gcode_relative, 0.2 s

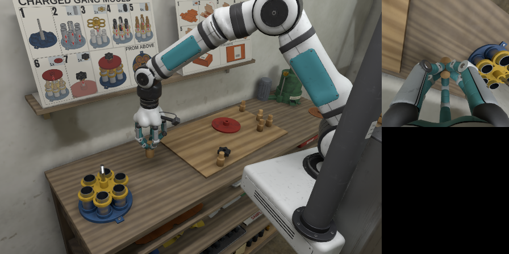R 483 373 151, 0 -1 -100, 23 97 0, 16, tips 0 -16 146, 15 -5 146, 9 13 147, -10 13 146, -15 -5 147. Base. Camera -305 629 723, 76 -40 -52, -42 -90 7

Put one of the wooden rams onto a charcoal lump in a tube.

G91 G1 X-6.9 Y52.9 Z14.5 A-0.2 B0.5 C2.2 S0.9
